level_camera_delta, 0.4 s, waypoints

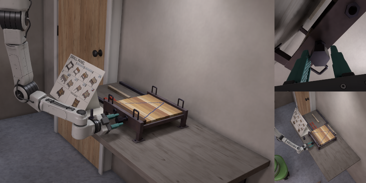R -36 756 1572, 78 0 62, -48 -63 61, 42. Base. Camera 842, 3 35 94, 100 -8 0

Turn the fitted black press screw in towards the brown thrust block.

R500500500413500431500 B500500500
